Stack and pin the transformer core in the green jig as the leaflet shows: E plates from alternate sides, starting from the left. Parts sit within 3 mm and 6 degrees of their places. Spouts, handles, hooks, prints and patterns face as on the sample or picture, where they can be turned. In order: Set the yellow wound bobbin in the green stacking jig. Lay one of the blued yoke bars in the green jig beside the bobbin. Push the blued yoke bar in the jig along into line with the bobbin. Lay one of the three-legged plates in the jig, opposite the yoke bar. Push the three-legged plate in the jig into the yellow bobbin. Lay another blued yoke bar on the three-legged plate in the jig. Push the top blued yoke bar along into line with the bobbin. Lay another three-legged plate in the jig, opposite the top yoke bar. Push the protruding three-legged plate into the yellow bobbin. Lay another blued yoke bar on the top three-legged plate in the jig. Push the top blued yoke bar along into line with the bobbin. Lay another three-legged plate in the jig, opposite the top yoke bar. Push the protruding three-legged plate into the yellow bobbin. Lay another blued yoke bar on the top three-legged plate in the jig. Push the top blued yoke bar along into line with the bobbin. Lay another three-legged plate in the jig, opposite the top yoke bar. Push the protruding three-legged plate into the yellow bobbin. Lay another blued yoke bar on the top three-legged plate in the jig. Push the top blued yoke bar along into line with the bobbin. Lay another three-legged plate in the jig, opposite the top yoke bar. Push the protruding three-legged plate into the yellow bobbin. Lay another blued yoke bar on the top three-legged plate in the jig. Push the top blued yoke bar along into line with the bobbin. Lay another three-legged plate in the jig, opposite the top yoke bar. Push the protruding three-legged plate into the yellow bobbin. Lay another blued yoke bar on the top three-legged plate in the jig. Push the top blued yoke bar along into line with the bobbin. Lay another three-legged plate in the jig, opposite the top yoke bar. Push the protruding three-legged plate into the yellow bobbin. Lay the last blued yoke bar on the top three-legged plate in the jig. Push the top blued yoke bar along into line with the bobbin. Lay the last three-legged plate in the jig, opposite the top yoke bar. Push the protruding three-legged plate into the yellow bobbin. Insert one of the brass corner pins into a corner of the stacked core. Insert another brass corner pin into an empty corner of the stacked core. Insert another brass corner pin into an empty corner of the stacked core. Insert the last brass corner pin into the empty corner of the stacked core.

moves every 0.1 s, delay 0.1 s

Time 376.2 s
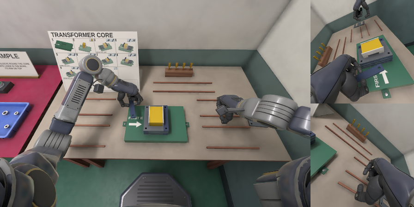C555 R563622317500600500500500600016t517525607i517569607m507544574r490540566l479539559e622548243 L473628332503597475401499486008t518470607i518438608m506455563r490458556l478458551e411612285 E500555

L530501501500513499500
L522503500500510499500
L512502499
hold
L499499499
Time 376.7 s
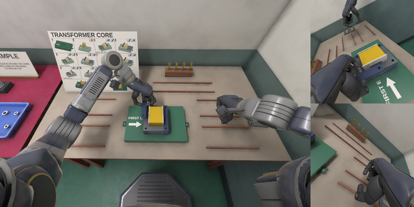C555 R563622317500600500500500600016t517525607i517569607m507544574r490540566l479539559e622548243 L483629333499597474400500501008t518470607i518438608m506455563r490458556l478458551e416609292 E500555

hold
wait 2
L499499499
L498499499
hold
hold
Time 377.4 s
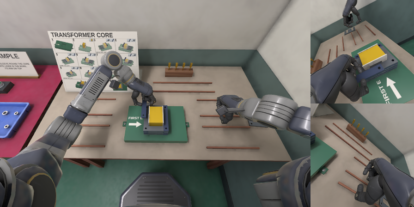C555 R563622317500600500500500600016t517525607i517569607m507544574r490540566l479539559e622548243 L483629333500597474400500501008t518470607i518438608m506455563r490458556l478458551e416609292 E500555

hold
L503503499499502499500
L507506499499503499500
L507506499
L503504500
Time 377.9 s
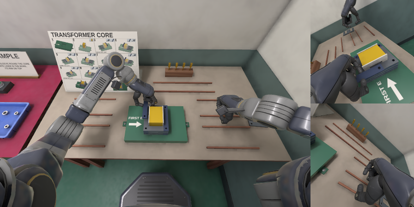C555 R563622317500600500500500600016t517525607i517569607m507544574r490540566l479539559e622548243 L485631333500596473400501503008t518470607i518438608m506455563r490458556l478458551e418609293 E500555

L501502499
L500501499
hold
hold
L499501499t501496498i501506497
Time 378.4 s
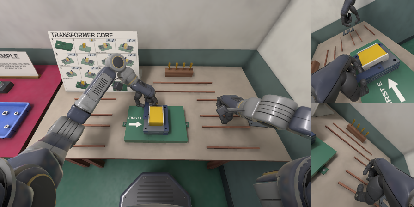C555 R563622317500600500500500600016t517525607i517569607m507544574r490540566l479539559e622548243 L486632333500596473400501503008t518470607i518438608m506455563r490458556l478458551e418610292 E500555

Lt500498499i500502499
Lt500501500i500499500
L499499499t500503500i500498500
Lt499504500i499497500
L500498499t499505500i499496500
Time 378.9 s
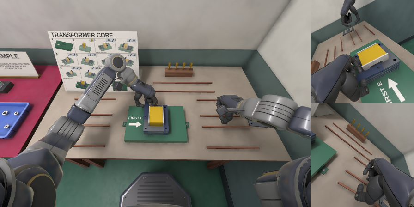C555 R563622317500600500500500600016t517525607i517569607m507544574r490540566l479539559e622548243 L485632333500596473400501503012t518472606i517435608m506455563r490458556l478458551e418610292 E500555

L500495499i499495500m500501505r500500502l500502504
L499493500500499500500m500502507r500502506l500501503
L495494507502493500500m500501507r500500505l501502506
L491496515504488501500i500500499m500500506r500500502l501501504
L490497518504485501500t500499500r500500502l500500503
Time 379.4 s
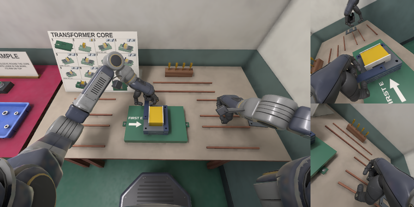C555 R563622317500600500500500600016t517525607i517569607m507544574r490540566l479539559e622548243 L484630337501597476400500494017t517476606i517431608m506457571r490458562l479461557e417609292 E500555

L490498519504485501500m500500503r500500502l500500502e492498497
L490499523503491500500r500500502
L489500527501497500500r500500502
L493503522l501500501
L496506513
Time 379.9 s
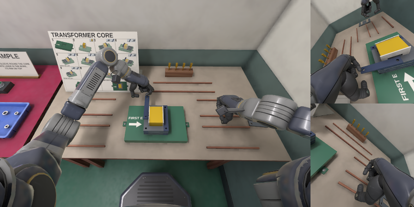C555 R563622317500600500500500600016t517525607i517569607m507544574r490540566l479539559e622548243 L479630349504598480402500480016t517475606i517431607m506457574r490459565l478461559e416606295 E500555

L498509505r500501501
L499509499
L499506493r500501501
L499502489
L499500484
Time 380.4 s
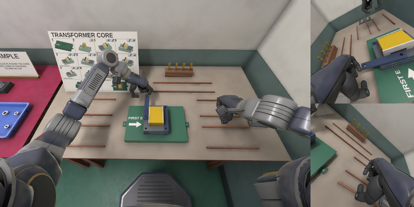C555 R563622317500600500500500600016t517525607i517569607m507544574r490540566l479539559e622548243 L479634349504598480402500480016t517475606i517431607m506457574r490460566l479461560e416608293 E500555

L500500481
L500499480
L500499479
L499500482
L499500486
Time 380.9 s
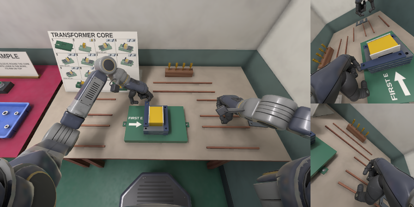C555 R563622317500600500500500600016t517525607i517569607m507544574r490540566l479539559e622548243 L479634339504598480402500480016t517475606i517431607m506457574r490460566l479461560e414613286 E500555

L499499490
L500499494
L500500496e497499500
hold
hold
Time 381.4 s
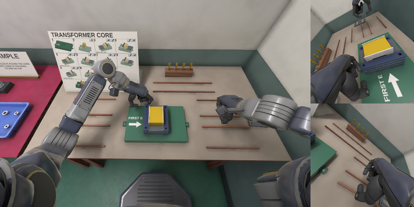C555 R563622317500600500500500600016t517525607i517569607m507544574r490540566l479539559e622548243 L479634336504598480402500480016t517475606i517431607m506457574r490460566l479461560e413614285 E500555

hold
L492495499501494500500
L484490499502488500500
L478489495503484501500
L475490492503482501500
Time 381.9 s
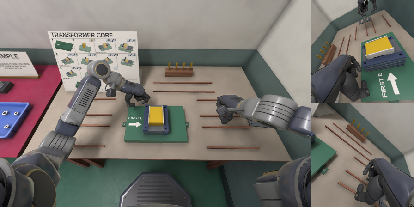C555 R563622317500600500500500600016t517525607i517569607m507544574r490540566l479539559e622548243 L473631335506598483406500465016t517475606i517431607m506457574r490460566l479461560e411617279 E500555

L475491491502481501500
L475492490502482501500
L475492489502482502500
L475492490502481502500
L476493490502481502500
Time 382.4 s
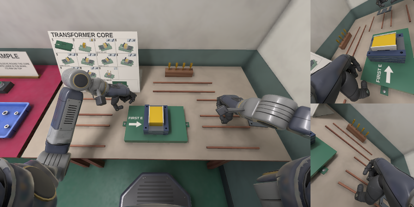C555 R563622317500600500500500600016t517525607i517569607m507544574r490540566l479539559e622548243 L460626331509599490424500435016t517475606i517431607m506457574r490460566l479461560e410623266 E500555

L475493489502481503500
L475493489502481503500
L476493489502482502500e503506482
L476494489502482502500
L476495488501481503500
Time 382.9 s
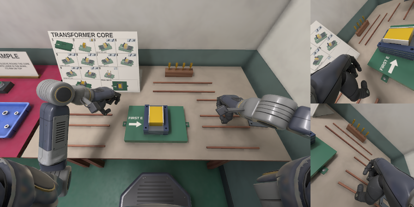C555 R563622317500600500500500600016t517525607i517569607m507544574r490540566l479539559e622548243 L446623326507600497452501412016t517475606i517431607m506457574r490460566l479461560e413628255 E500555

L476495488501481503500
L476495489501482503500
L476496489500482503500
L476497489500481503500
L478500490500483503500
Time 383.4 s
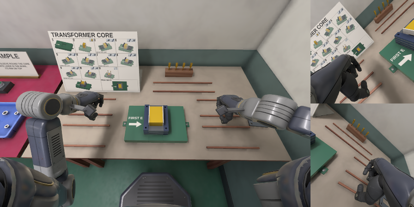C555 R563622318500600500500500600016t517525607i517569607m507544574r490540566l479539559e622548243 L433621320502600500486501401016t517475606i517431607m506457574r490460566l479461560e418630249 E500555

L481503491500486503500
L489502494500491502500
hold
hold
hold
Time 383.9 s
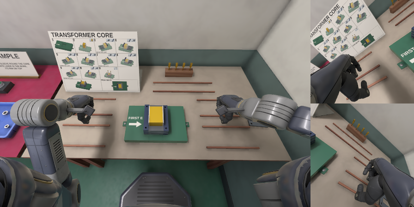C555 R563622318500600500500500600016t517525607i517569607m507544574r490540566l479539559e622548243 L428621318499600500500500400016t517475606i517431607m506457574r490460566l479461560e421632246 E500555

hold
L499500499
B502504501
B507515502
B513530504
B518541507
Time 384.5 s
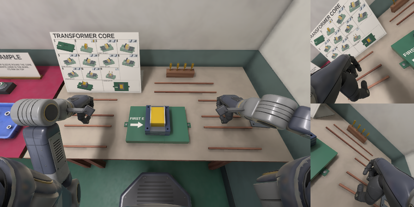C555 R562622318499600500500500600016t517525607i517569607m507544574r490540566l479539559e619548245 L427621318499600501500501400016t517475606i517431607m506457574r490460566l479461560e419632247 E500555

B520545508
B519542507
B514531505
L505497497 B507515502
hold
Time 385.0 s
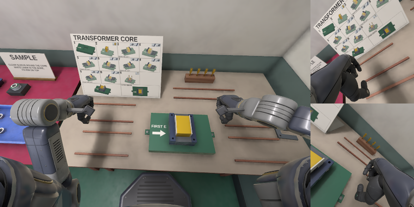C555 R564621317501600500500500600016t517525607i517569607m507544574r490540566l479539559e624548242 L429622317500600500500500400016t517475606i517431607m506457574r490460566l479461560e424632245 E500555

hold
hold
hold
hold
hold
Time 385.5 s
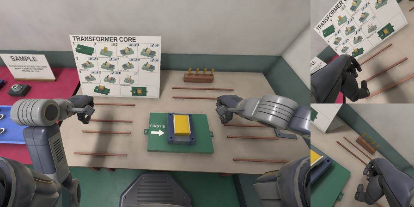C555 R563622318500600500500500600016t517525607i517569607m507544574r490540566l479539559e622548243 L428622318499600500500500400016t517475606i517431607m506457574r490460566l479461560e421632246 E500555

hold
hold
hold
R506498499500507500500t499498500i499502501
R512497499500514501500t498492500i499507500
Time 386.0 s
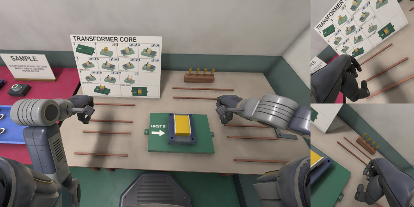C555 R564621317500600500504500600017t517525607i517570607m507544574r490540566l479539559e622548243 L428621318499600500500500400016t517475606i517431607m506457574r490460566l479461560e421632246 E500555

R516498499500518501500
R517499499501519501500t500495500
R518501499501519501500e501506499
R518502499500519501500
R517502499500519501500
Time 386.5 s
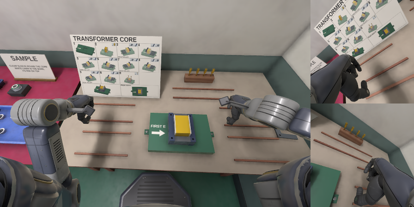C555 R573622317498600501539500592027t516518607i516576607m507544574r490540566l479539559e622552241 L428621318499600500500500400016t517475606i517431607m506457574r490460566l479461560e421632246 E500555

R516502499501519501500
R517502499501519501500
R517502499500518501500e500505505
R517502499500518500500e501504506
R517502499501519500500e500506507
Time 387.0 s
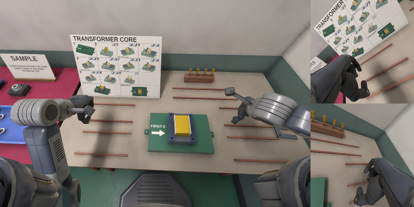C555 R583623317496600503568500573027t516518607i516576607m507544574r490540566l479539559e623556243 L428621318499600500500500400016t517475606i517431607m506457574r490460566l479461560e421632246 E500555

R517503499501519501500e499507507
R517503499501519501500e500507506
R517503498501519500500e500507506
R517503498501519500500e500508506
R517503499501519500500e501508505
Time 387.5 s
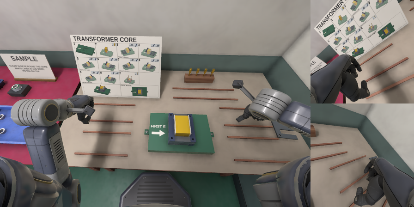C555 R592625317497600507590500544027t516518607i516576607m507544574r490540566l479539559e623561245 L428622318499600500500500400016t517475606i517431607m506457574r490460566l479461560e422632246 E500555

R517503499501519500500e500509506
R517503499501519500500e499506508
R517503499501519500500
R517503499501519500500
R516503499501519500500
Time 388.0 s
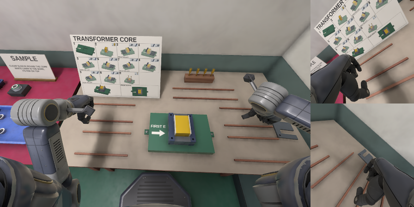C555 R602627317499600509600500509027t516518607i516576607m507544574r490540566l479539559e622565248 L428622318499600500500500400016t517475606i517431607m506457574r490460566l479461560e422632246 E500555

R516503499501519500500
R517503499502519500500
R517503498502519500500e499507504
R517504498501519500500e498505508
R517504499501519499500e499500509
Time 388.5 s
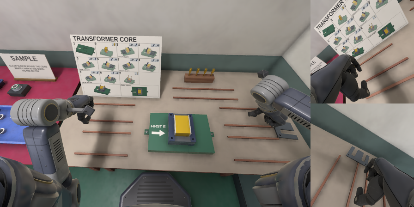C555 R612629317502599512596501473027t516518607i516576607m507544574r490540566l479539559e622569251 L428621318499600500500500400016t517475606i517431607m506457574r490460566l479461560e421632246 E500555

R516504500501519499500e499493512
R516503499501519499500e499495510
R516503499501518499500e498503509
R517504499501518500500e498507507
R517504499501519500500e498506507
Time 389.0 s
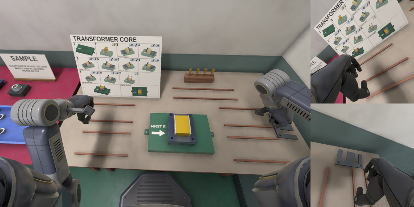C555 R621632317508599511581501441027t516518607i516576607m507544574r490540566l479539559e621569256 L428621318499600500500500400016t517475606i517431607m506457574r490460566l479461560e421632246 E500555

R516503499501519499500
R516503499501519498500
R516504499501519499500
R517504499501519499500
R517504500501519499500
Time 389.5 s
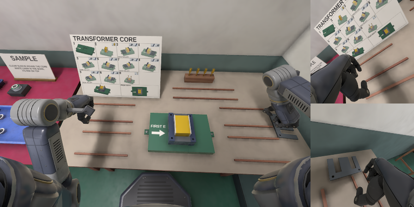C555 R631634317513599509554501416027t516518607i516576607m507544574r490540566l479539559e619573260 L428621318499600500500500400016t517475606i517431607m506457574r490460566l479461560e421632246 E500555

R516505500501519499500
R516505499501519499500e496503512
R516504499501518498500e496501513
R517504499500518498500e495501515
R517505500500519499500
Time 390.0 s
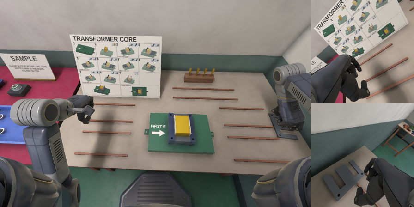C555 R640637317518598504522500402027t516518607i516576607m507544574r490540566l479539559e617575267 L428621318499600500500500400016t517475606i517431607m506457574r490460566l479461560e421632246 E500555

R517505500501519499500
R516506500501518498500
R515508499500517498500
R513508499500515499500
R507505499500509499500
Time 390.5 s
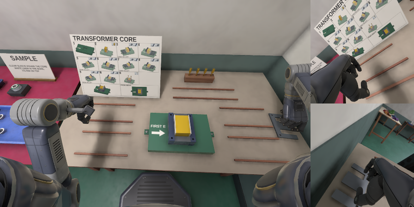C555 R649641317520598498488501401027t516518607i516576607m507544574r490540566l479539559e612577277 L428621318499600500500500400016t517475606i517431607m506457574r490460566l479461560e421632246 E500555

hold
R500498499
hold
R500500499
R499508499
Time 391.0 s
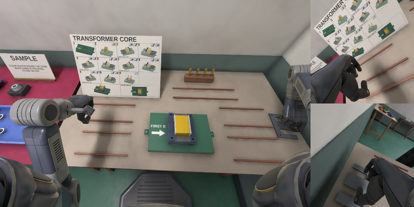C555 R650642317521598498486501401027t516518607i516576607m507544574r490540566l479539559e611577278 L428621318499600500500500400016t517475606i517431607m506457574r490460566l479461560e421632246 E500555

R499515500
R499517500
R499514499
R499507499
R499502499
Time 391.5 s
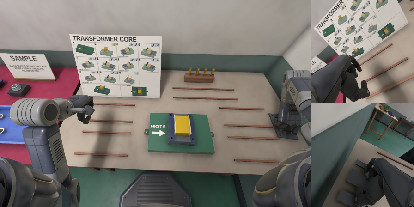C555 R650649317521598498486501401027t516518607i516576607m507544574r490540566l479539559e609581280 L428621318499600500500500400016t517475606i517431607m506457574r490460566l479461560e421632246 E500555

hold
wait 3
R498498499
hold
hold
hold
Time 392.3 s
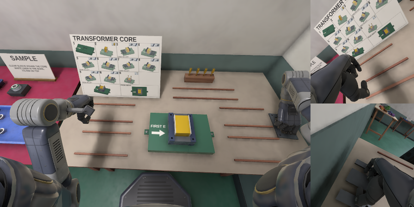C555 R650649317521598498486501401027t516518607i516576607m507544574r490540566l479539559e609581280 L428621318499600500500500400016t517475606i517431607m506457574r490460566l479461560e421632246 E500555

R499499500
R499500500
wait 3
Rt500505500i500495501
hold
Ri500495500
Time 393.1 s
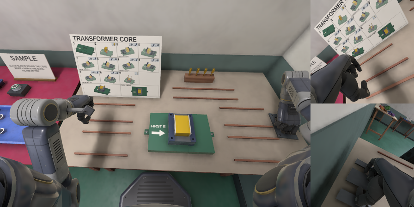C555 R650649317521598498486501401024t516520607i516574608m507544574r490540566l479539559e609581280 L428621318499600500500500400016t517475606i517431607m506457574r490460566l479461560e421632246 E500555

Rt500499499i500499499
Rt500505498i501493497m500500498r500500499l500500499
Rt501513496i503486494m500500497r500500497l500500497
Rt501518494i503482492m500500497
Rm500500497r500500497l501501497
Rt501519494i503481492m500500497r500500497l501501497
